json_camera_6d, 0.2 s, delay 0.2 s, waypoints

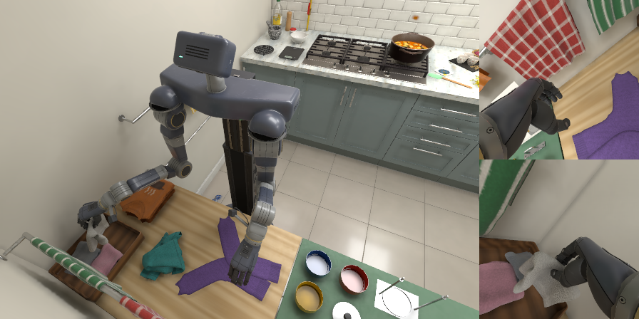R -638 284 1030, -33 72 61, -89 -2 -46, 6, tips 17 34 124, 22 55 126, 5 55 127, -13 48 122, -28 49 110. L -2 390 853, -4 77 64, 51 -53 67, 47, tips 15 -16 125, 21 -78 125, 4 -78 125, -13 -78 122, -28 -80 109. Base. Camera 1899, -6 -66 -75
{"right": {"position": [-0.638, 0.284, 1.030], "rotation": [0.316, 0.697, -0.644, -0.889, -0.020, -0.457], "gripper": 0.006, "thumb": [0.017, 0.034, 0.124], "index": [0.022, 0.055, 0.126], "middle": [0.005, 0.055, 0.127], "ring": [-0.013, 0.048, 0.122], "little": [-0.028, 0.049, 0.110]}, "left": {"position": [-0.002, 0.390, 0.853], "rotation": [-0.859, -0.354, 0.371, 0.511, -0.533, 0.674], "gripper": 0.047, "thumb": [0.015, -0.016, 0.125], "index": [0.021, -0.078, 0.125], "middle": [0.004, -0.078, 0.125], "ring": [-0.013, -0.078, 0.122], "little": [-0.028, -0.080, 0.109]}, "base": [0.000, 0.000, 0.000]}

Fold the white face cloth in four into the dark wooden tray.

{"right": {"position": [-0.634, 0.296, 1.019], "rotation": [0.543, 0.602, -0.585, -0.789, 0.127, -0.602], "gripper": 0.001, "thumb": [0.018, 0.057, 0.116], "index": [0.020, 0.041, 0.120], "middle": [0.005, 0.046, 0.122], "ring": [-0.013, 0.048, 0.121], "little": [-0.028, 0.049, 0.110]}, "left": {"position": [-0.002, 0.391, 0.853], "rotation": [-0.859, -0.354, 0.370, 0.511, -0.533, 0.674], "gripper": 0.047, "thumb": [0.015, -0.015, 0.124], "index": [0.021, -0.078, 0.125], "middle": [0.004, -0.078, 0.125], "ring": [-0.012, -0.078, 0.121], "little": [-0.028, -0.080, 0.109]}, "base": [0.000, 0.000, 0.000]}
